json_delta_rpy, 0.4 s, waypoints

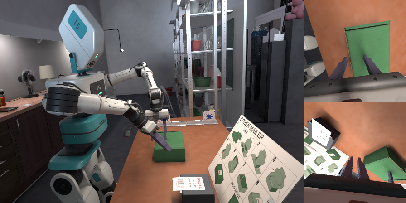R 505 -191 136, 58 17 -80, -51 84 -19, 16. L 448 31 86, 1 0 -100, 100 1 1, 64. Base. Camera 550 -1011 552, -11 97 -23, 99 10 -8

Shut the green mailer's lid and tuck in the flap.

{"right": {"position": {"x": 4.4, "y": -50.8, "z": 3.6}, "rotation": {"roll": -12.5, "pitch": 0.0, "yaw": 13.2}}, "left": {"position": {"x": 0.4, "y": 0.0, "z": -1.5}, "rotation": {"roll": 0.0, "pitch": 0.5, "yaw": 0.0}}}
